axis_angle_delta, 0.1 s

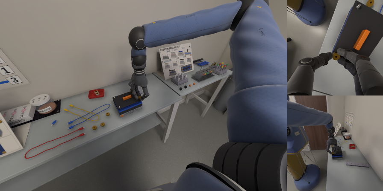R 619 -221 120, 0 0 -100, 90 44 0, 13, tips 0 -18 177, 15 15 178, -15 18 177. Base. Camera 133 -39 590, 69 -29 -66, -39 -92 0

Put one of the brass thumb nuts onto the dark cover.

position: 0.1 0.1 0.0; rotation: -0.01 -0.02 -1.00 20.5; gripper: 0.0; thumb: 0.0 0.7 -0.3; index: 0.0 -0.4 -0.2; middle: 0.0 -0.5 -0.2
base: 0.0 0.0 0.0
